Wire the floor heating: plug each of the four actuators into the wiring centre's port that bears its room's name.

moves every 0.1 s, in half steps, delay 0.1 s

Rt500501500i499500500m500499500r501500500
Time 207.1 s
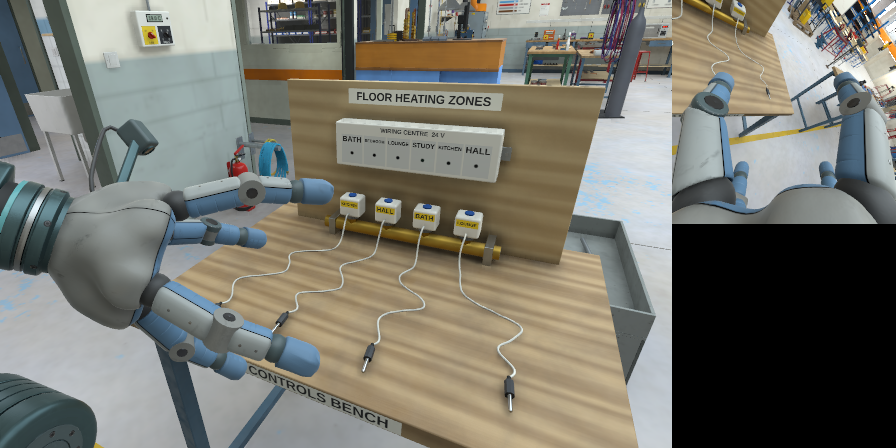C526 R481550323582550529533500406161t500407658i593500658m500593658r407500658e393552264

Rt500509501i498500500m500499499r502500500
Rt500531506i480500506m500499499r520500506
Rt500535506i480500506m500497500r520500506
Rt500531502i479500505m500494501r521500505
Rt500520498i479500503m500494501r520500503
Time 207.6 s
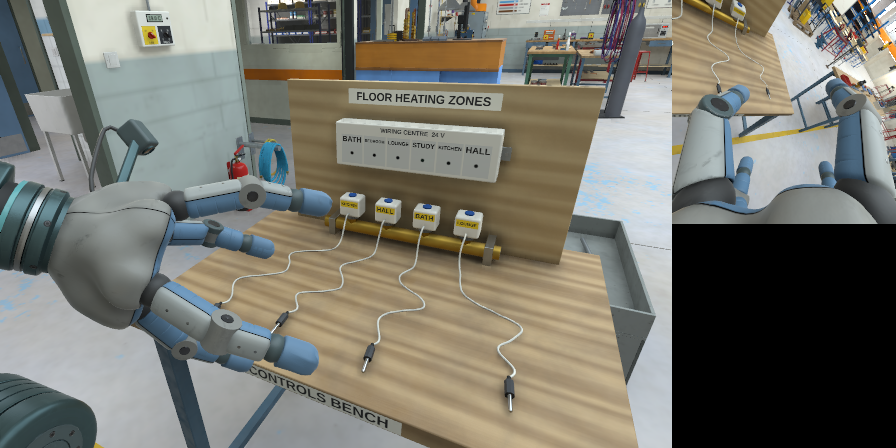C526 R481550323582550529533500406132t500439664i576500663m500590657r424500663e393552264

Rt500514496i479500502m500494501r516500502
Rt500511495i479500500m500494500r513500500
Ri479500499m500494500r509500499
Ri479500498m500494500r507500499
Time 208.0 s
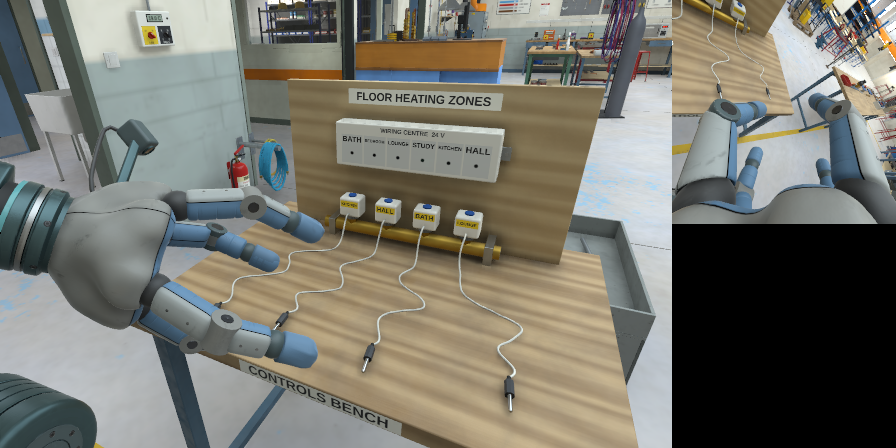C526 R481550323582550529533500406107t500458659i554500665m500584658r441500665e393552264

Ri480500496m500493500r507500498
Ri480500495m500493500r506500498
Ri481500494m500493500r506500498
Ri481500493m500493500r507500498
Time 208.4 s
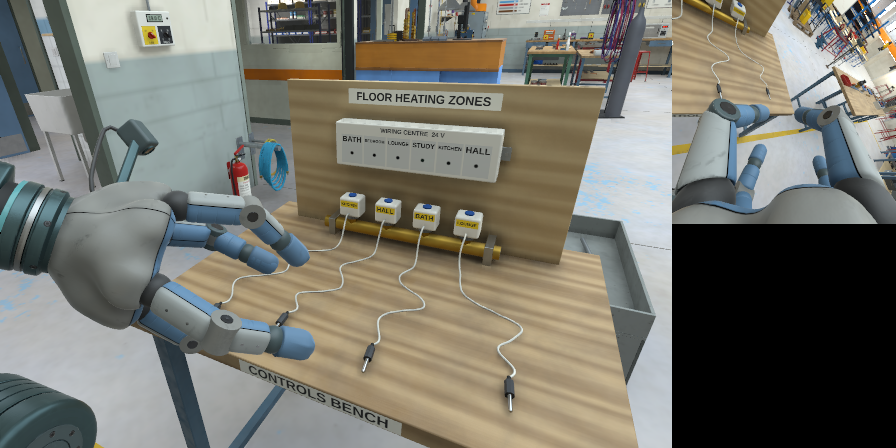C526 R481550323582550529533500406095t500461657i527500661m500575658r451500663e393552264

R500496500i482500492r507500498
R500486500i482500491m500497499r506500497e500486500
R500472500i483500489r506500497e501470499
R500458500i484500489r505500497e500458500
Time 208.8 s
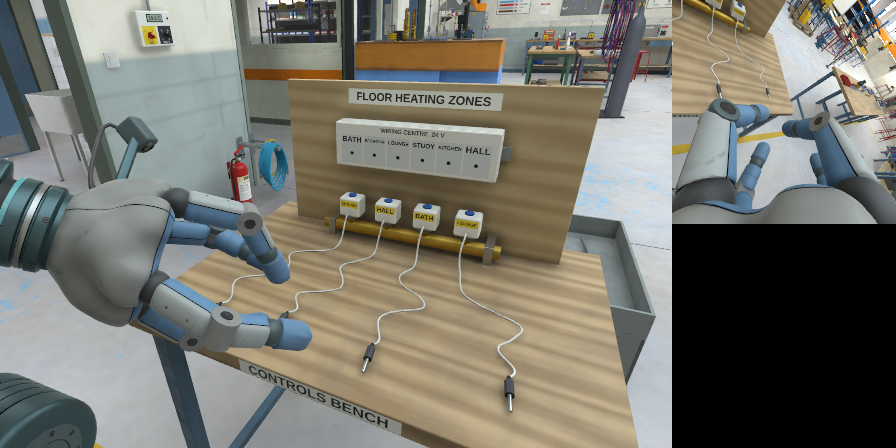C526 R481547323582550529533500406089t500461657i505500651m500569658r459500660e393549264

R500448500i485500488e499452504
R500448500i486500487e499452504
R501452499i487500486e499454501
R501456499i490500487e500456500
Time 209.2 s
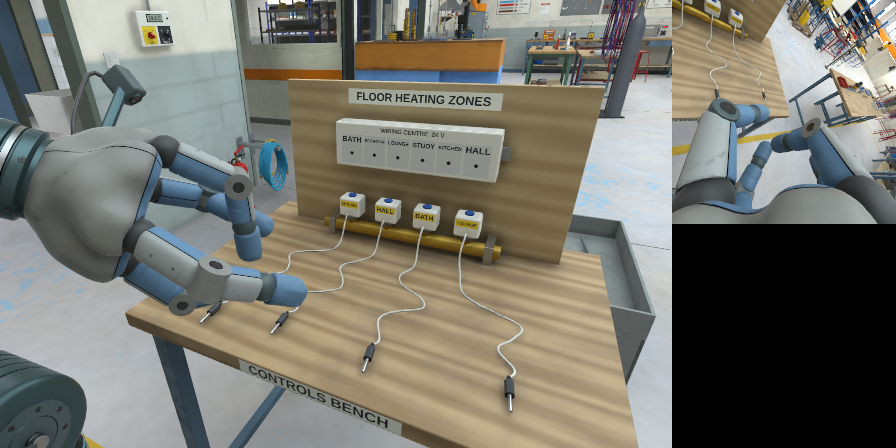C526 R481537323582550529533500406089t500461657i486500636m500569657r463500657e392539265

R500456500i493500489e500456500
R500458500i496500491e500458500
R500458500i497500492e500458500
R500458500i498500493e500458500
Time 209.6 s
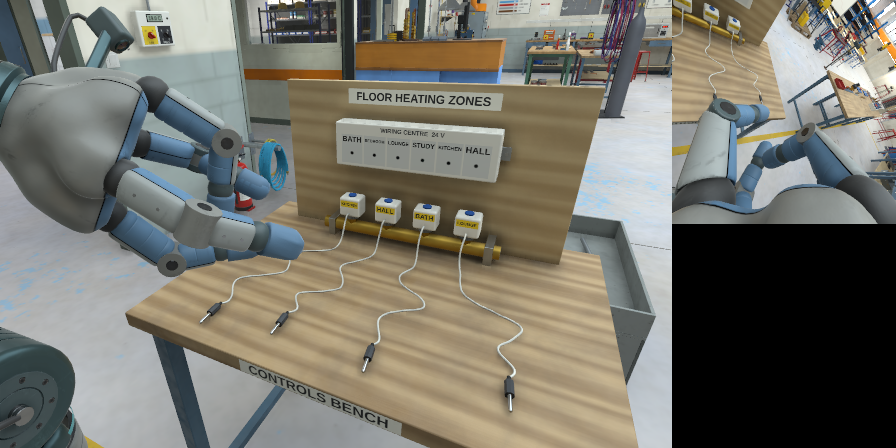C526 R481529323582550529533500406089t500461657i478500624m500569657r463500657e392532265

R500458500i498500493e500458500
R500460500i499500493e501460499
R500468500i499500493e501464496
R500480500i500500493e501474493
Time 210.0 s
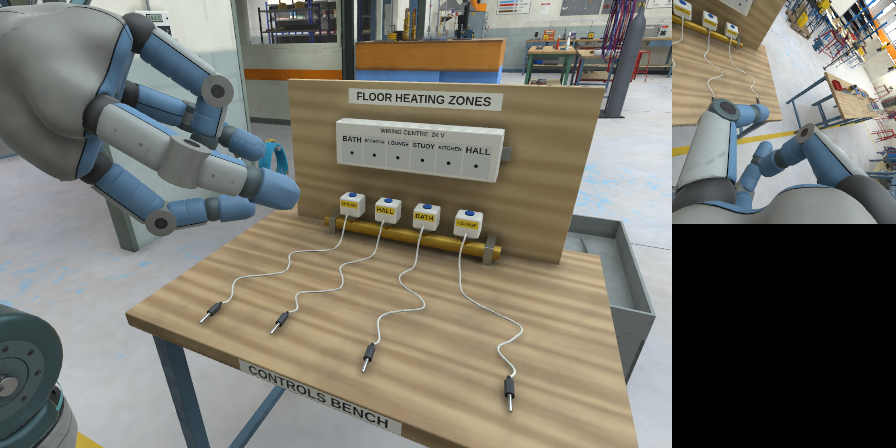C526 R481519323582550529533500406089t500461657i476500614m500569657r463500657e392521265

R500492500i500500493
Ri500500493
Ri500500493
Ri501500493
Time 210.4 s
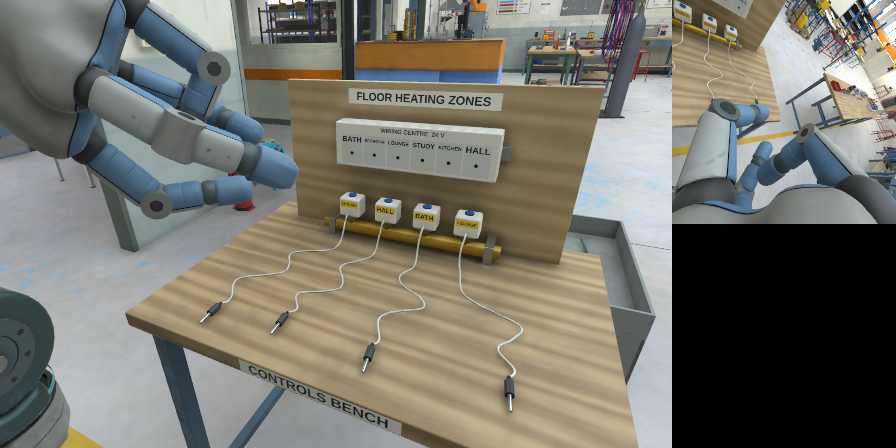C526 R481518323582550529533500406089t500461657i475500606m500569657r463500657e392520264

Ri501500493
B502500502
B509500510
B521500523
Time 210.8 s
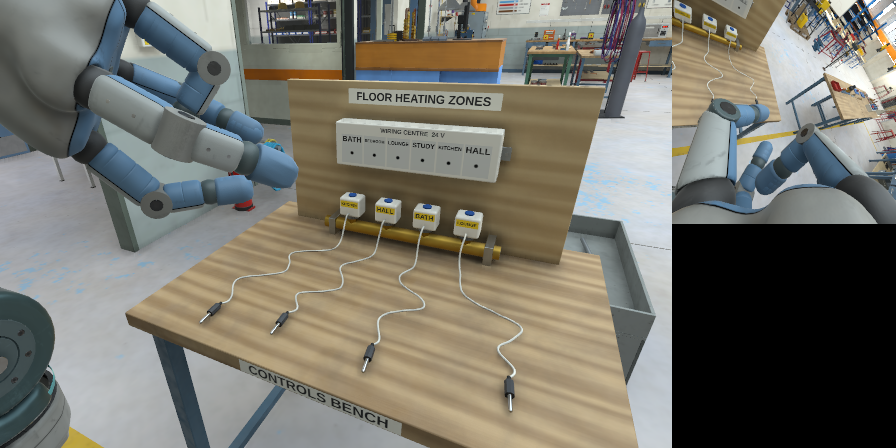C526 R481517324582550529534500406089t500461657i476500598m500569657r463500657e394520265

B534501537
B544502549
R501500504 B553503558
B559504563
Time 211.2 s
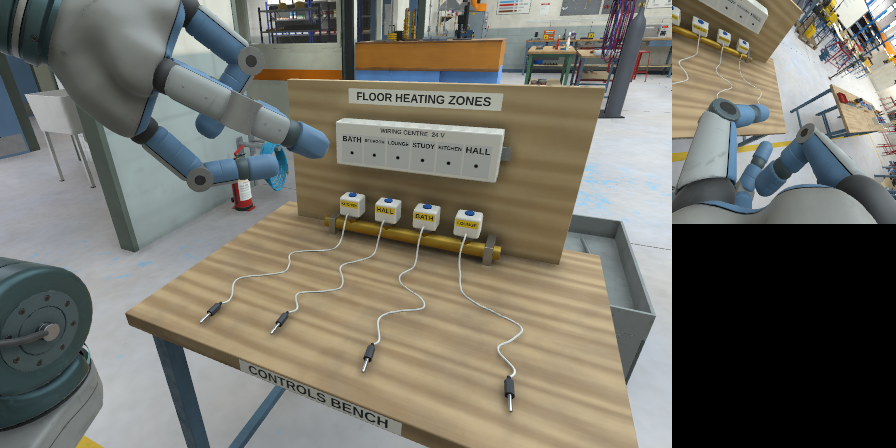C526 R485517344578550539545500411089t500461657i476500598m500569657r463500657e407520277

B562504566
B563504567
B562504565
B558503561
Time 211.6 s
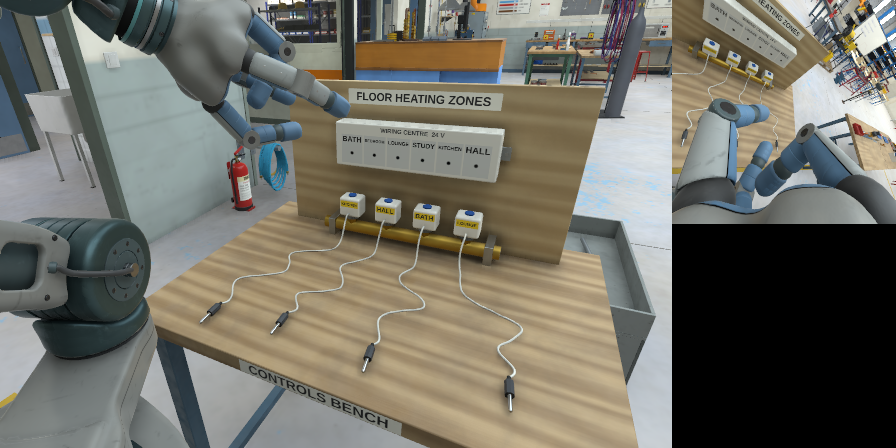C526 R486517380568550554562500422089t500461657i476500598m500569657r463500657e424520298

B551503553
B542502544
B531501533
B519501519
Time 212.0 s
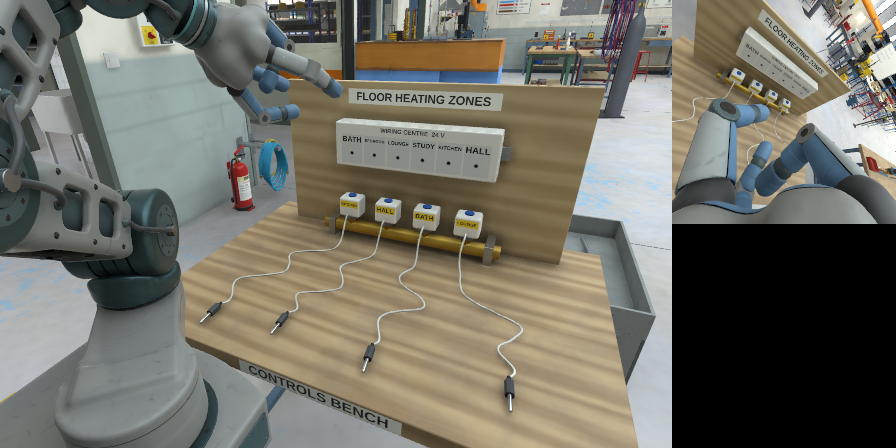C526 R483518407559550564573500432089t500461657i476500598m500569657r463500657e433520314

B508501508
R501498496
hold
hold
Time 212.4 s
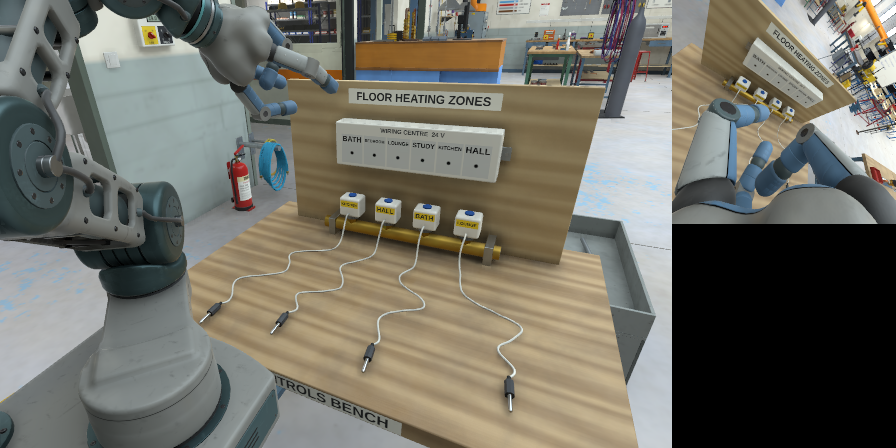C526 R482517411558550565575500434089t500461657i476500598m500569657r463500657e433520316

hold
hold
Rm500498500r502500500 B500500500
Rm500481500r508500502
Rm500492503r517500494
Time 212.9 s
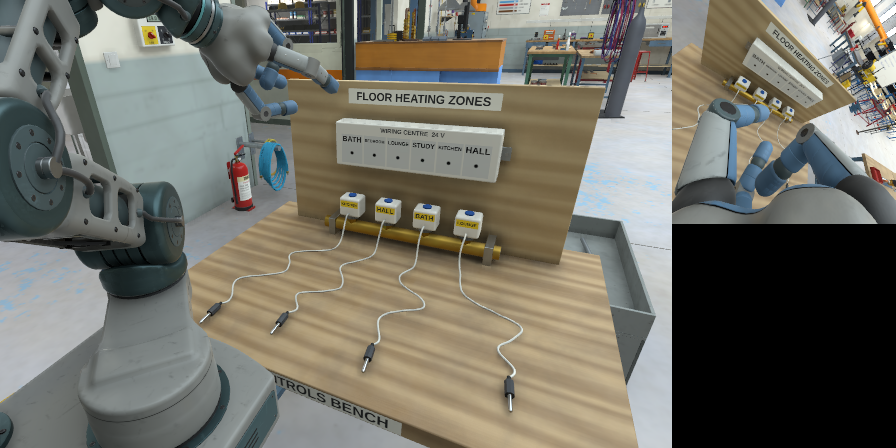C526 R482517411557550565575500434088t500461657i476500598m500567657r464500657e434520316

Rm500483500r518500493
Rm500482498r518500492
Rm500481498r517500491
Rm500484498r516500490
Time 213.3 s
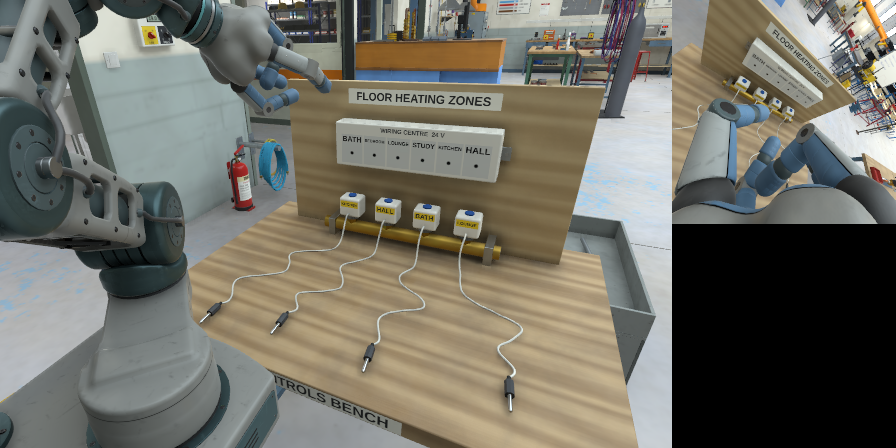C526 R482517411557550565575500434070t500461657i476500598m500549658r482500652e434520316

Rm500486498r516500489
Rm500486498r515500488
Rm500487498r513500489
Rm500487497r512500489
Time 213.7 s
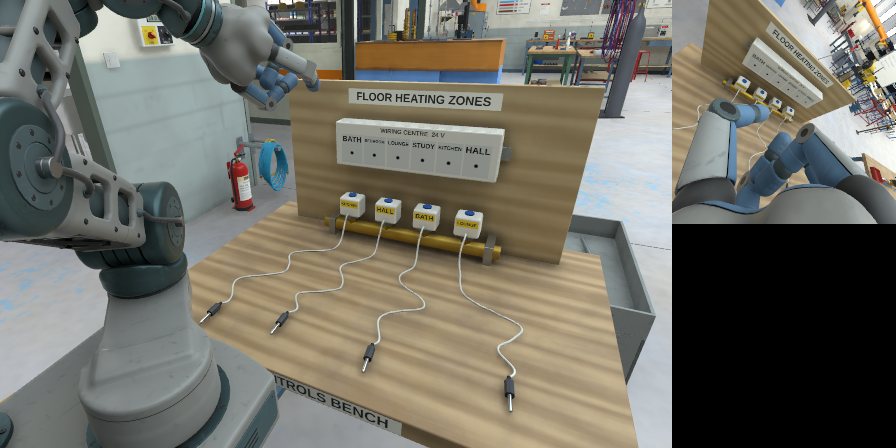C526 R482517411557550565575500434049t500461657i476500598m500528655r504500637e434520316

Rm500487496r511500490
Rm500487496r509500492
R503500501497500499500i500500501
R508502504489496493500m500491497
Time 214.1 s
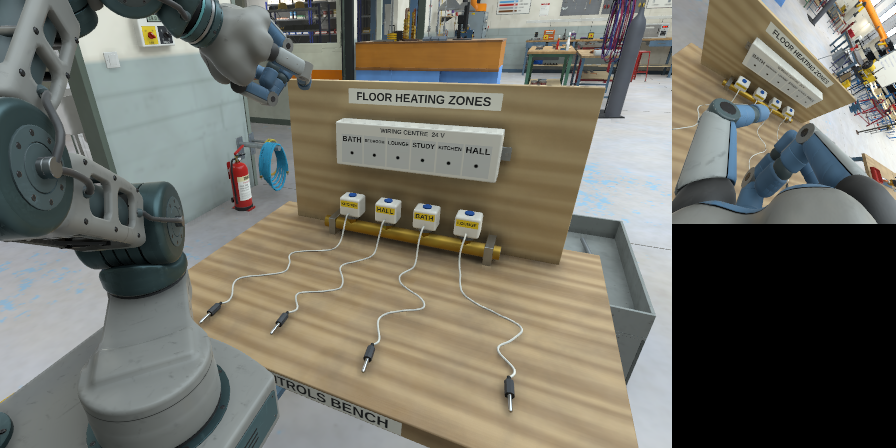C526 R482517411557550565575500434033t500461657i477500597m500513651r515500628e433519316

R514502510476494485500m500491496
R525504517461490477500m500491496
R532508521451486472500m500491496
R542512524442482471500m500491496
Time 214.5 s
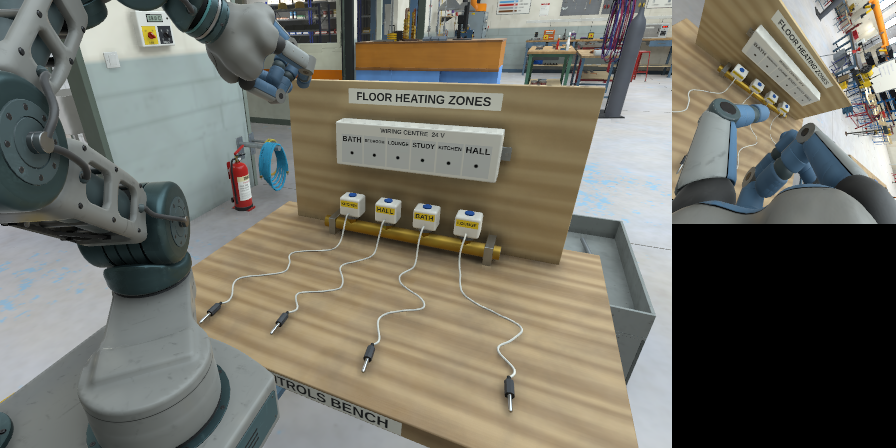C526 R486518413561555557577477441023t500461657i477500597m500503647r515500628e430512323

R547516522438478472500m500491495
R550522524435476475500m500492495
R554526522434474477500
R557530519433474482500
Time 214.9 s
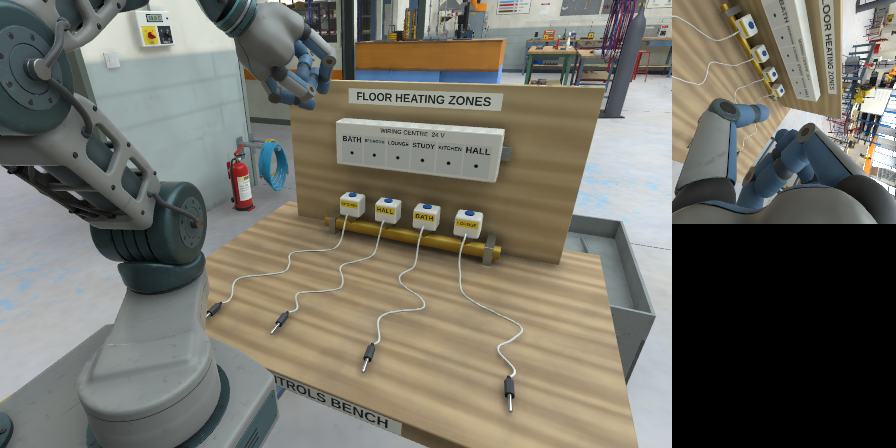C526 R496523417565566539576441473018t500461657i477500597m500497645r516500627e428501338

R559534519432472486500
R562538516432470493500
R564544511432468497500
R569548505433466501500
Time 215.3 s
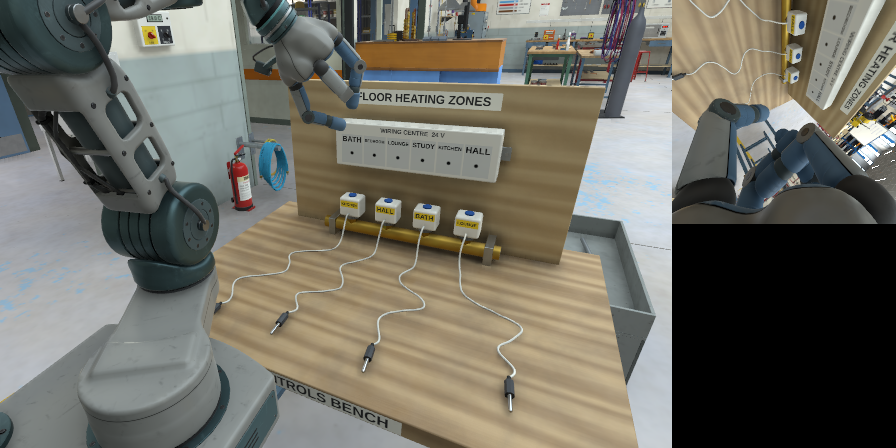C526 R507529420565574520572433515018t500461657i477500596m500497645r516500627e431494353

R570554502434466505500
R571558498435464508500
R571564492437464514500
R570568483439464520500
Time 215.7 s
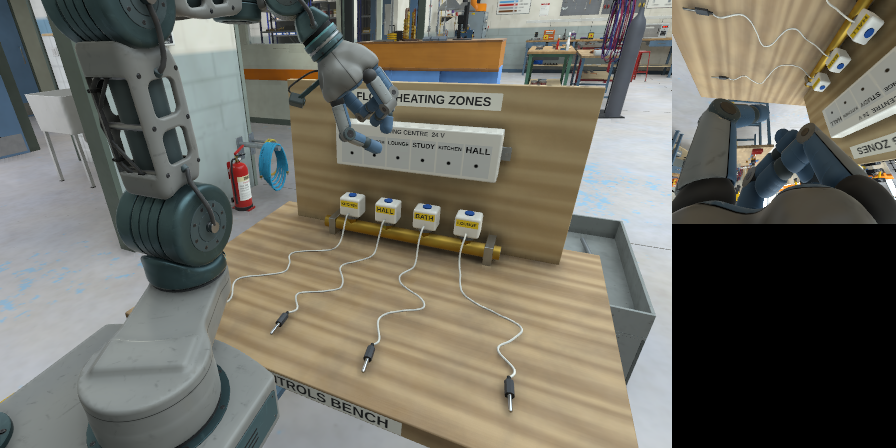C526 R523542420558581495563458566018t500461657i477500596m500497645r516500627e445491376

R571572479440462524500
R571576473444460529500
R569580465445460533500
R566584457449460538500
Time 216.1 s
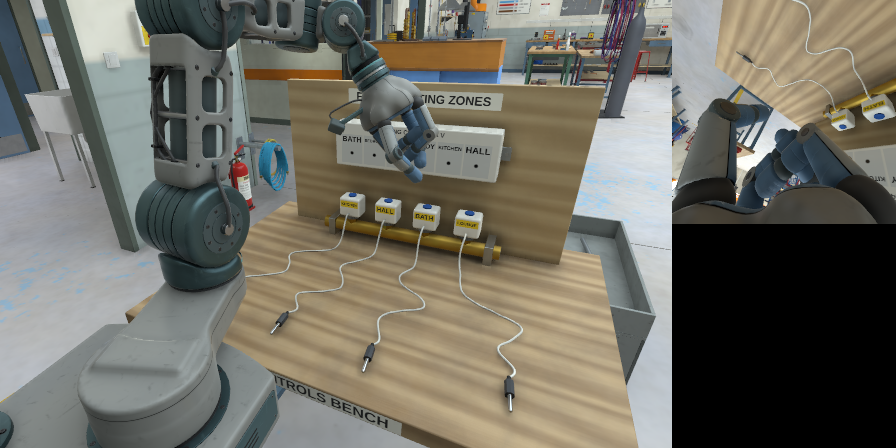C526 R536556415548584477548497588018t500461657i477500596m500497645r516500627e457493387

R562588452452462541500
R560592445458462545500
R554594438462460550500
R547596430465460554500
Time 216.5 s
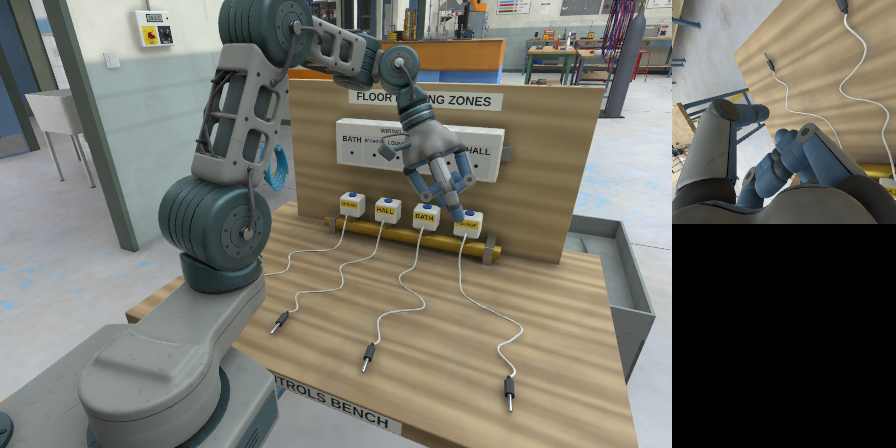C526 R549575405532585458516539591018t500461657i477500596m500497645r516500627e478500397

R541598426470462556500
R533600420475464559500
R527598415479464559500
R518590419485468557500
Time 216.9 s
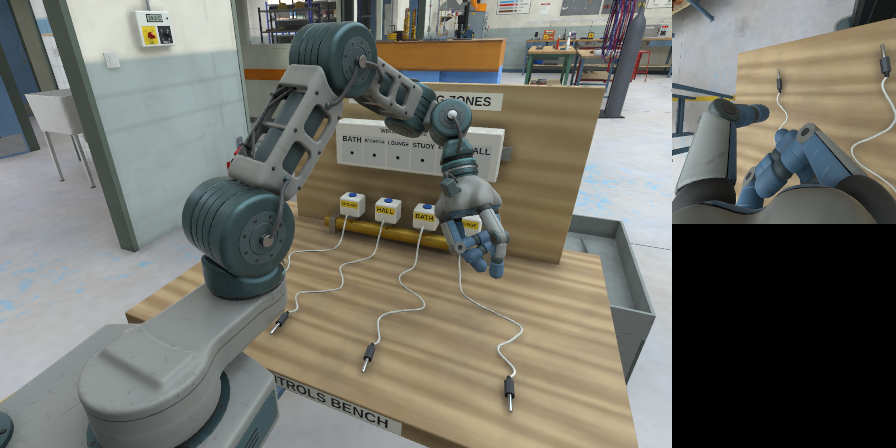C526 R558598386508582443466556575018t500461657i477500596m500497645r516500627e505514399

R507580426490472552500
R502564442495478542500
R499544458497484530500
R499522477499492515500
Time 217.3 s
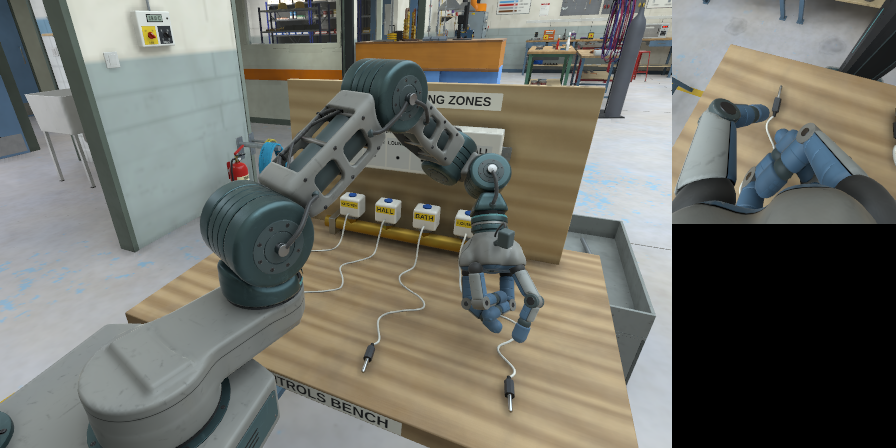C526 R559613373492577437437545564018t500461657i477500596m500497645r516500627e516522397

hold
R500500500500500500500
hold
hold
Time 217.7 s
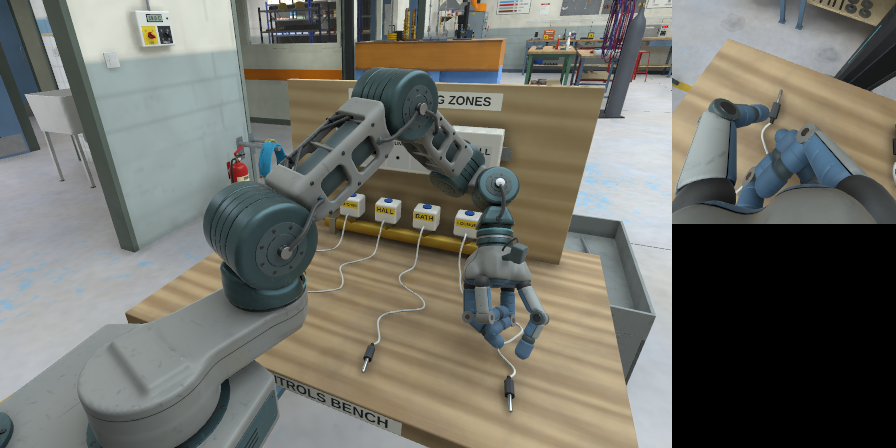C526 R559616370489576436432541561018t500461657i477500596m500497645r516500627e518525396

hold
R500518494
R503540484500498500500
R501548479500496500500
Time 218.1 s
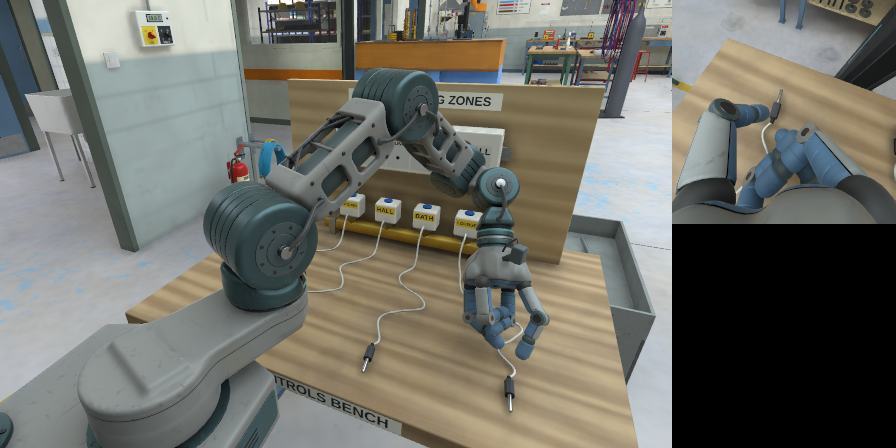C526 R559618369489576436432541561018t500461657i477500596m500497645r516500627e519526396

R497544478
R494536483501498497500
R496528487
R498514492
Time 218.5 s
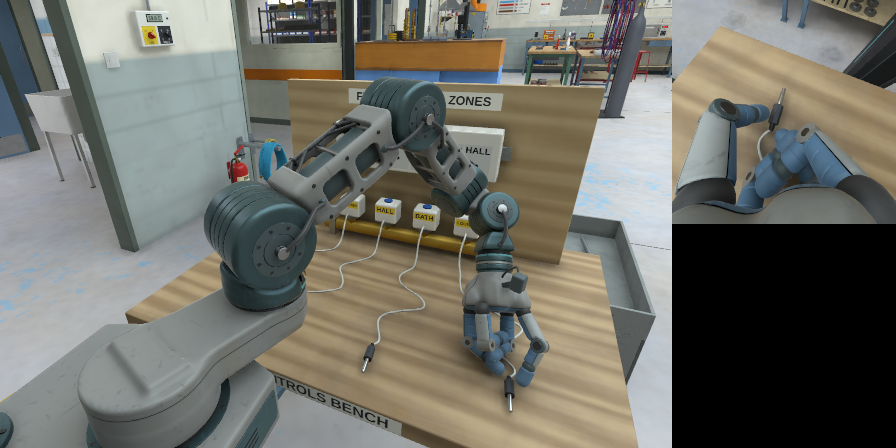C526 R559627365490576436431541560018t500461657i477500596m500497645r516500627e521528395

hold
R499504498m500495497
R499504498501500502500
Rm500496497
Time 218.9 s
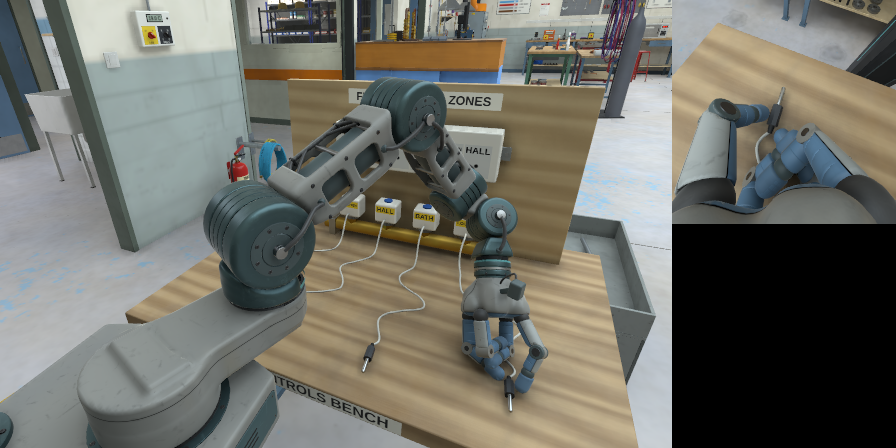C526 R558628365491577436431541560016t500461657i477500596m500496644r516500626e521528395

hold
Rt500511500
Rt500508503
Rt500508503m500496498
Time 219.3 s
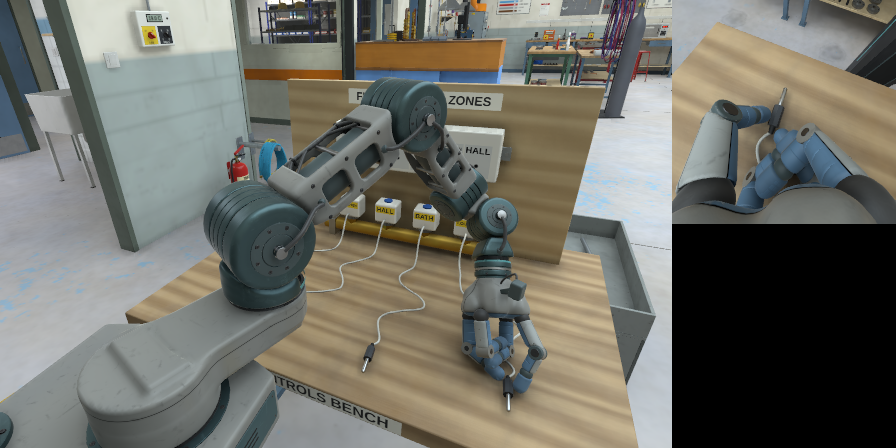C526 R558628364491577437431541560009t500468659i477500596m500496644r516500626e521528394

Rt500509502
Rt500509502m500496497
Rt500511500
Rt500516497
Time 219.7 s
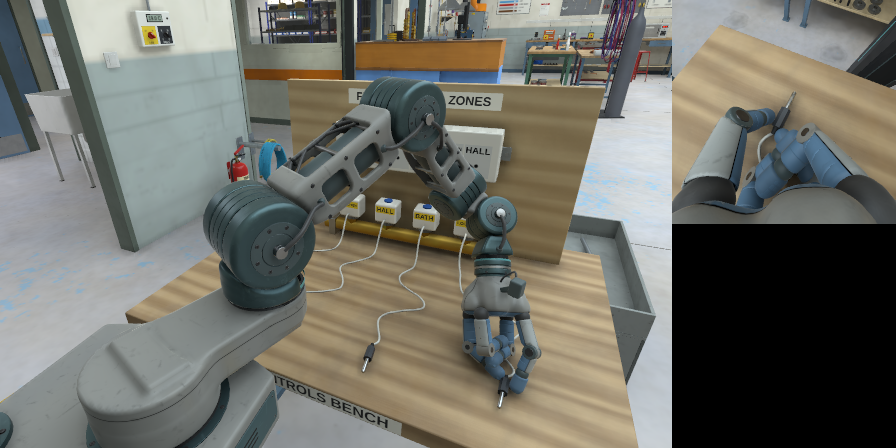C526 R559627365492576436431542559007t500471663i478500596m500497645r516500626e521528395

Rt500524491
Rt500526488
Rt500526488
Rt500525488m500494496
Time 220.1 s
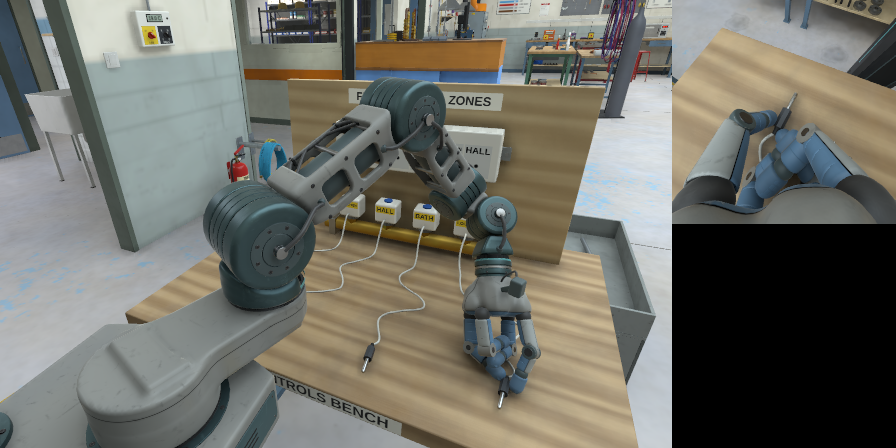C526 R559627364492576435432543559005t500475662i478500596m500499647r516500627e521528395

Rt500525488
hold
Rm500493495
R496510501t500525488
R496506501
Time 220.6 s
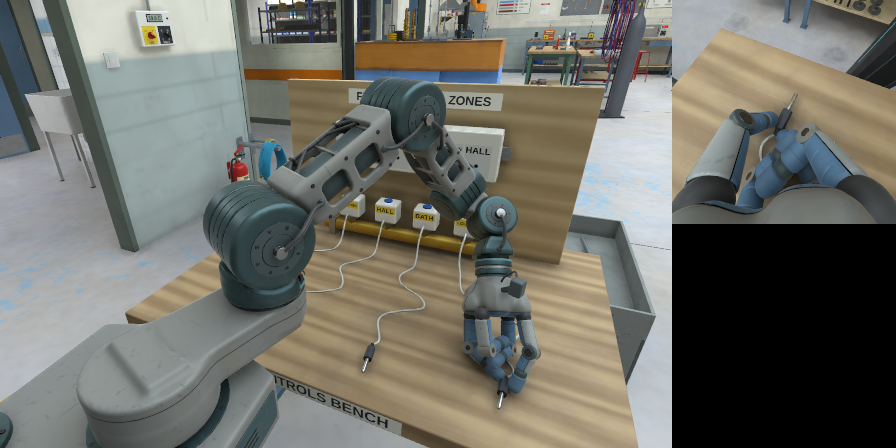C526 R559627364492576435432543559005t500476661i478500596m500500647r516500627e521528395

R497498503
R498488507
R502474514t500522489m500490494
R507464521t500518491m500485490
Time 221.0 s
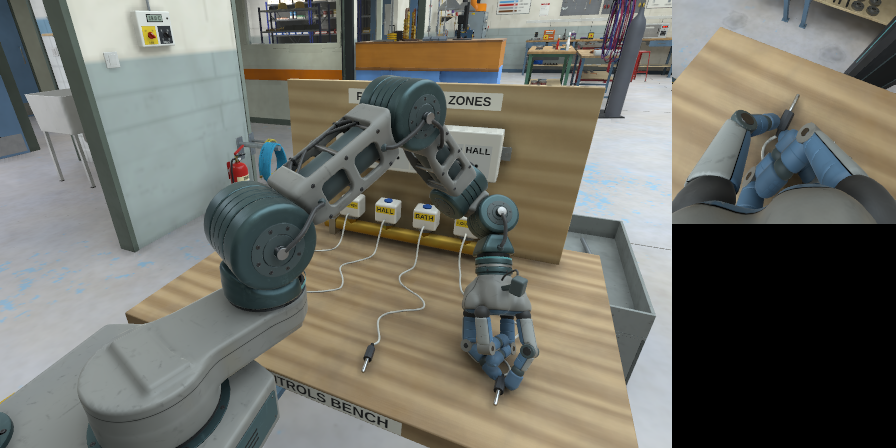C526 R559626365491576436431541559004t500482659i477500596m500505650r516500627e521527394

R508462525t500514493m500480486
R508466525t500513493m500480485
R505478515
R502492506
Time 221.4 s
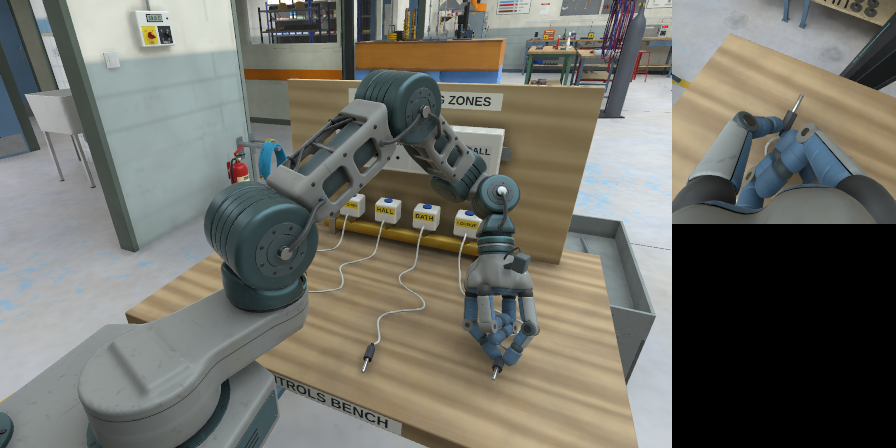C526 R560618370491577437431541560003t500485658i477500596m500507652r516500628e519525396

hold
hold
R496480506503504495500
R489458512505512488500
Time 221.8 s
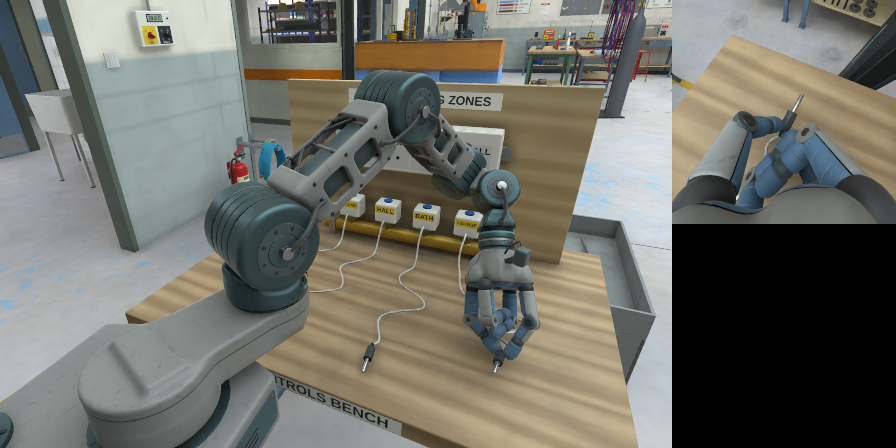C526 R560617370490577437431541560003t500485658i477500596m500507652r516500628e518524395

R481448519511524475500
R476452525517536463500e436432483
R474456530522546457500e426434480
R472460530524550458500e427442477
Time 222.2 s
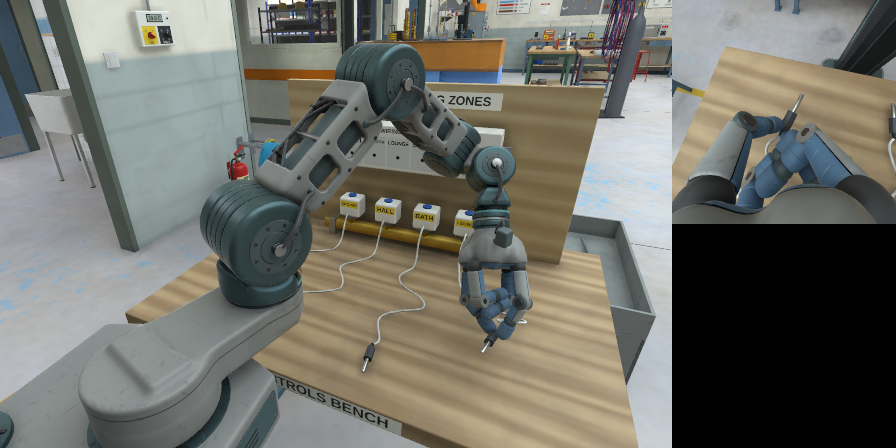C526 R557607375495584446454546576003t500485658i477500596m500507652r516500628e506511392

R472464530526552462500
R471466533526554464500
R470466537527556466500
R470466537530558469500
